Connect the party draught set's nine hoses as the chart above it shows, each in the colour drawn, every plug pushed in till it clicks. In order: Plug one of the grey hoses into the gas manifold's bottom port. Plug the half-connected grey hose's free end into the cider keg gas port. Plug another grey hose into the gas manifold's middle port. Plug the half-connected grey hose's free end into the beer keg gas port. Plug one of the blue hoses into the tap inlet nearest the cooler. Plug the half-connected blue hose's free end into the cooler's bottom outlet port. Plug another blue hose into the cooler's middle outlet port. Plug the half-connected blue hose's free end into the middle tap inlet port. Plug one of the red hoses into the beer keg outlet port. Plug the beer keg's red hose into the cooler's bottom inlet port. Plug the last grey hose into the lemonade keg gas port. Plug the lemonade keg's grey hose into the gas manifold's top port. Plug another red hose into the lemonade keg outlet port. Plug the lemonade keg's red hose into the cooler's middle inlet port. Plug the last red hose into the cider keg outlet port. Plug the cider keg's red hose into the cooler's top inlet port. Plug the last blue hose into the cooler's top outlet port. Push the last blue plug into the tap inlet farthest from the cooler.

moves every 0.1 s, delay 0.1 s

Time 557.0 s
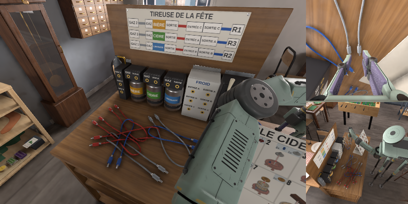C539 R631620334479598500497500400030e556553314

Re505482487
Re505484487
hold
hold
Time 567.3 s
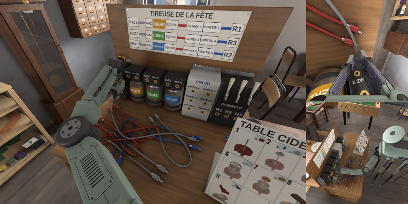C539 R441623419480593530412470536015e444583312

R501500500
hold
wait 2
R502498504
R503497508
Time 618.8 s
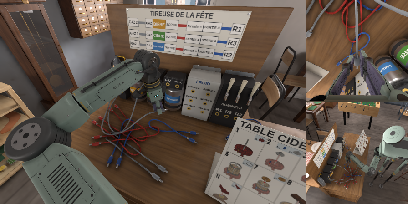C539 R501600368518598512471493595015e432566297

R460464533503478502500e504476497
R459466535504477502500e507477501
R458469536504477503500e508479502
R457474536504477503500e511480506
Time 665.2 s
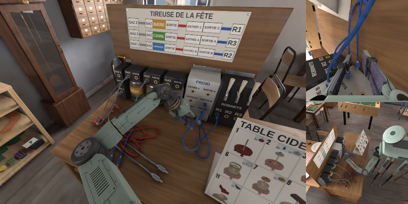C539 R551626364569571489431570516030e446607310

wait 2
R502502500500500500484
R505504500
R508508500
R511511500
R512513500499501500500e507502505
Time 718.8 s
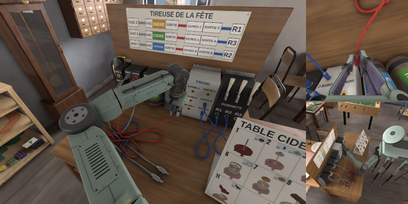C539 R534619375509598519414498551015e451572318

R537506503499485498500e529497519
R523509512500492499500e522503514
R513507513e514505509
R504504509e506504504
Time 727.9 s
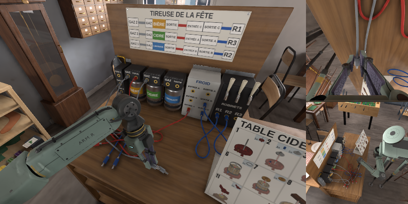C539 R493617314533592478552501585015e415583260

R472459522493484483500e499502489
R470461522493482483500e499504490
R469460523493481482500e499502490
R470462521494482482500e499503490
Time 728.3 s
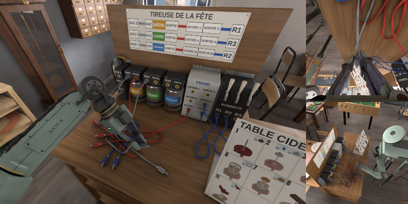C539 R482601323559579481532499595015e415585256

R470460522496481482500e499500490
R471463521498482482500e499503491
R472463522499483483500
R471466526499485483500
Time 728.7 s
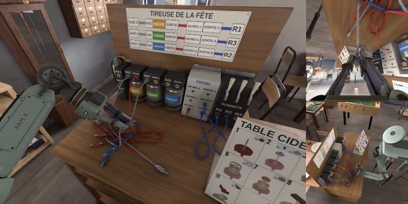C539 R469584332580560495506500600015e415584252

R470470532500488484500e502503514
R469476539501491484500e503501524
R470478542502493485500e504497531
R471481543502493486500e506500534
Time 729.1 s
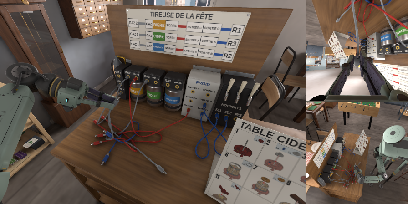C539 R457573346591540508491500600015e416586261

R471477544502493486500e509500540
R472478542502493487500e513505541
R475478539503492487500e513505541
R484470533503491488500e513506529
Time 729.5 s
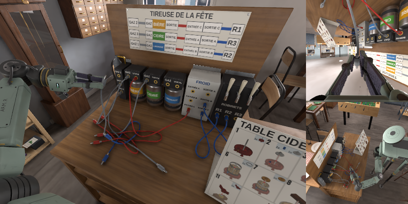C539 R444564363596521518481500598015e421586278

R493460526503488488500e507505517
R501453519504486489500e504512506
R505448515505485489500e502513503
R507446514505485488500e502513501
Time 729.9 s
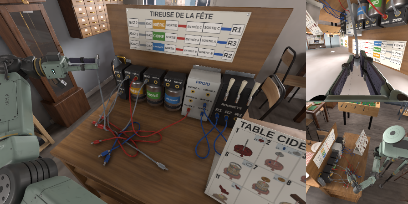C539 R442547373594504534466500594015e423589283

R507443514506484488500
R506443514506484489500
R507444512506486490500e499495499
R508445508506489491500e499490499
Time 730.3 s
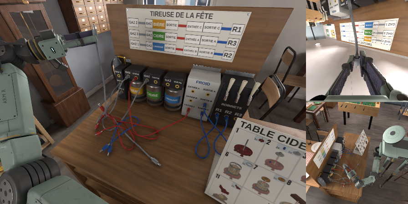C539 R444524379584487553446500584015e423589283

R509444504506491492500e500486502
R510444499505494493500e501482504
R512445496505497494500
R512444494505498494500e502473504
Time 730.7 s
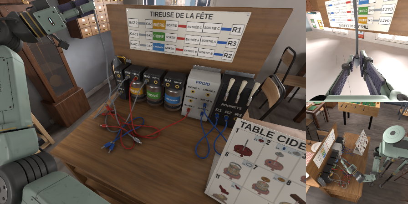C539 R447504380576476560438500579015e423584284

R512443495504497495500
R511442494504497495500
R512444494504498495500e507469505
R512445495505498495500e508469504
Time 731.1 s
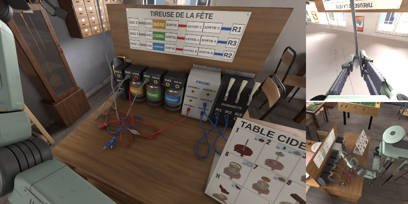C539 R453478377572466561436500576015e426568287

R511445495505497495500e510469505
R511445495504497495500e512467505
R511449495504498495500e513469505
R509459495504498496500
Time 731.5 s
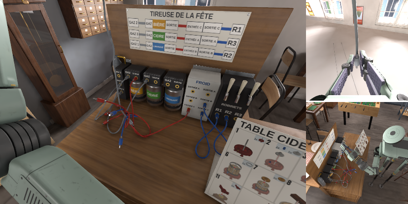C539 R458456375568459561433500575015e431554289

R505473497503499497500
R502488499501499498500
R501496500
hold
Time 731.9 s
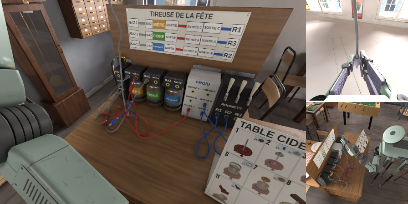C539 R460446374566455560432500574015e433550290

hold
hold
R500500500
hold
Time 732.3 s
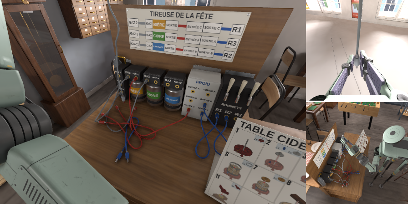C539 R460446374565455561432500573015e433550290

hold
hold
hold
hold
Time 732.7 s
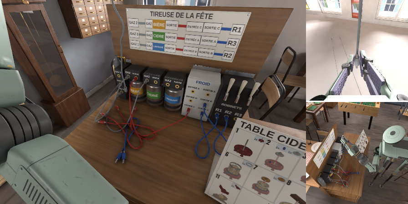C539 R460446374566455560432500573015e433550290

hold
hold
hold
hold
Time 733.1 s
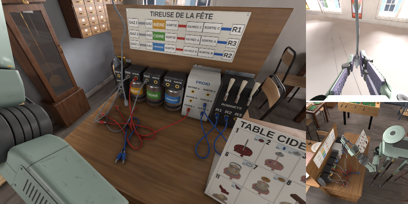C539 R460446374566455561432500573015e433550290

hold
hold
hold
hold
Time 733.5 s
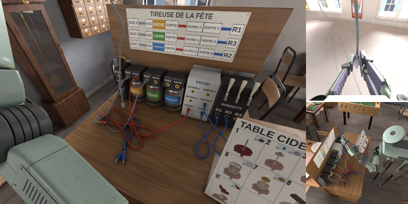C539 R460446374566455561432500573015e433550290

hold
hold
hold
hold
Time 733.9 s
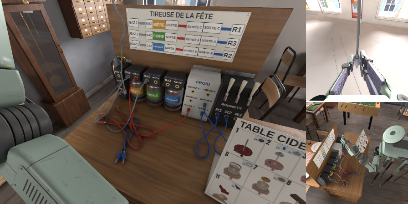C539 R460446374566455561432500573015e433550290

hold
hold
hold
hold
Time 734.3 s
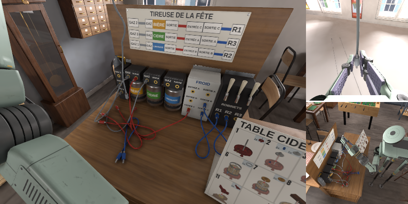C539 R460446374566455561432500573015e433550290

hold
hold
hold
hold
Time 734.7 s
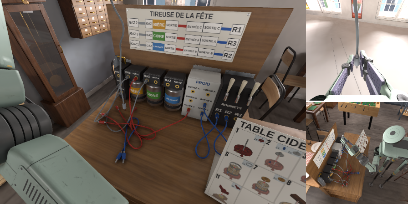C539 R460446374566455561432500573015e433550290

hold
hold
hold
hold
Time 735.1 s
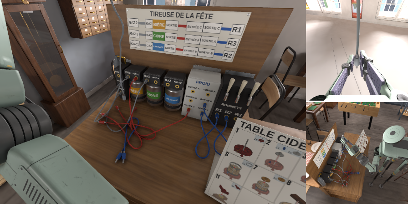C539 R460446374566455561432500573015e433550290

hold
hold
hold
hold
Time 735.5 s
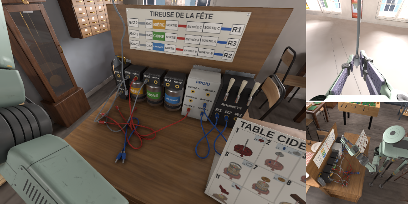C539 R460446374566455561432500573015e433550290

hold
hold
hold
hold
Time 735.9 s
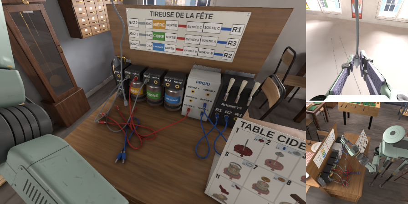C539 R460446374566455561432500573015e433550290

hold
hold
hold
Re502503504
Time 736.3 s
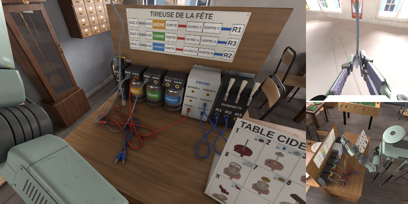C539 R460446374566455561432500573015e433550290

Re505506512
Re508508518
Re510509520
Re511509520
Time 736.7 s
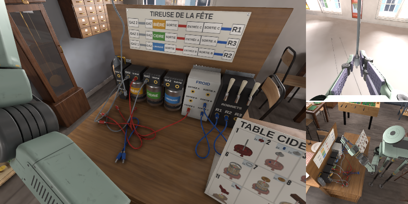C539 R460446374566455561432500573015e436553296

Re513507520
Re515506521
R501500500e514505518
R503500497500501500500e508503511
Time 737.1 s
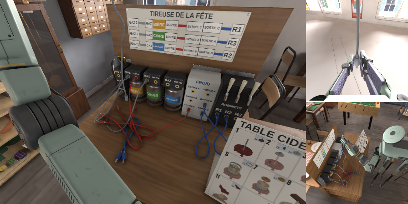C539 R460446374565455561432500573015e441555304

R507500492
R514501485499502501500
R520502479498502502500
R523503475498503503500
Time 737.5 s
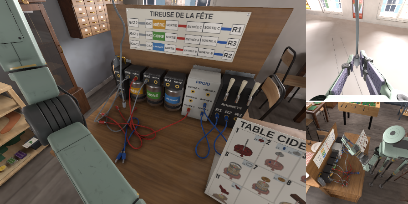C539 R464447370567456560434501575015e440558304

R524503475498504503500
R524503475498504503500e493504493
R524502474498504503500
R526502471498504503500
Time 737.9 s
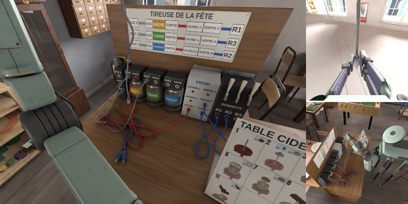C539 R473448359571460558437500577015e437560302

R531503466498504503500
R538504460497505504500e493500490
R544506454497506505500e492496488
R544509452496506506500e492496487
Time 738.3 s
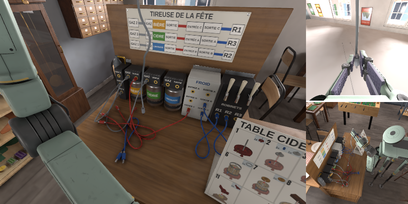C539 R487449344576466555441500581015e434560298

R540515456496504506500e493498489
R533524464496502506500e491504488
R528532469496500507500e488508485
R523535474495499507500
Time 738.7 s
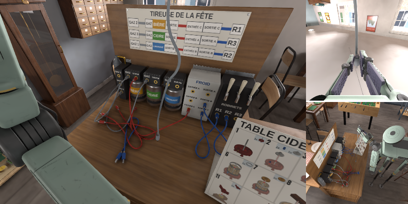C539 R503457327580475554444500583015e430561292

R521535476494499508500
R520534481493498510500
R517533486492496512500
R514533492490494514500e493486479
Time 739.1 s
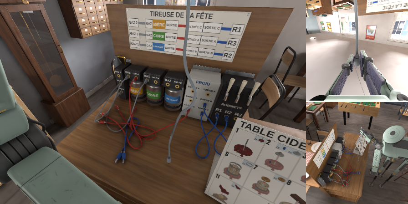C539 R511471318581489558442500581015e427561286

R509537497489493514500e493487478
R502546505488491514500e492494478
R496555512487489514500e491501479
R492558516486487514500e492501479
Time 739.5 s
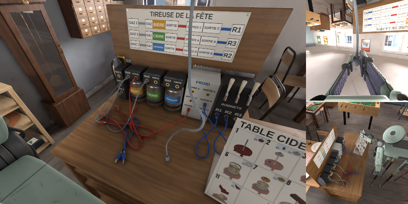C539 R514489319573514567433500574015e423559277

R491556518485487514500e494496480
R489555523482486515500e498488483
R487552529480485515500e502480487
R486550532478484515500e506474491
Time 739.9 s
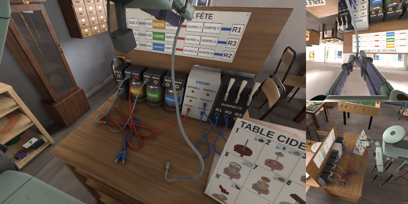C539 R510512327554543572420501560015e422555271

R487546532478485514500e510470496
R488540529480486512500
R490533524484489509500
R492528521486490507500
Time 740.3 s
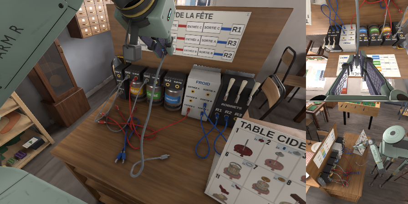C539 R505530340530571564409500542015e426545271

R492529522487491505500e509495520
R490536527488492504500e507506526
R490548535487493504500e507510527
R495559545484495505500e512507532
